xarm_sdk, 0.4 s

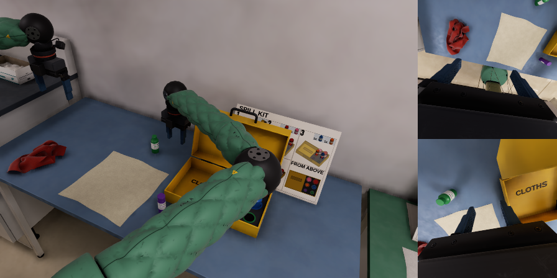R 894 -48 914, 0 -1 -100, -13 -99 1, 56. L 679 297 1136, 0 0 -100, 0 -100 0, 110. Base. Camera 84 -507 1634, 74 29 -61, 40 -91 6
right.set_servo_cartesian([894.3, -48.2, 914.1, 179.6, 0.2, -7.6])
right.set_gripper_position(433)
left.set_servo_cartesian([678.6, 297.1, 1135.8, -180.0, 0.1, 0.1])
left.set_gripper_position(850)
base.move(0.0, 0.0, 0.0)

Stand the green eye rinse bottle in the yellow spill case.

right.set_servo_cartesian([921.8, 46.6, 915.3, 180.0, -0.2, -9.4])
left.set_servo_cartesian([678.8, 297.3, 1135.5, -180.0, 0.1, 0.1])
